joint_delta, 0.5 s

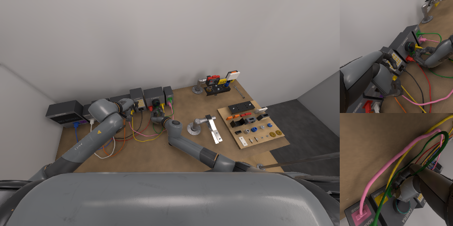R joints 9 16 -57 83 -40 -14 -49, 533 81 854, 98 14 -12, -18 86 -48, 0, tips 18 36 123, 24 51 120, 6 45 117, -12 33 67. L joints -9 48 -25 134 16 -64 37, 457 205 944, 5 -3 -100, -98 20 -5, 18, tips 18 -22 108, 26 -70 109, 6 -44 74, -13 -40 66. Torso joints 744. Base. Head 0 58. Camera 118 -1 1484, 53 0 -85, 0 -100 0

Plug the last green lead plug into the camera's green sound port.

R505488505481499508500500t500518494i499490495m500502502r500500500 L501500500498502501499499t500501500i500500500m500500500r500500500 B500500500
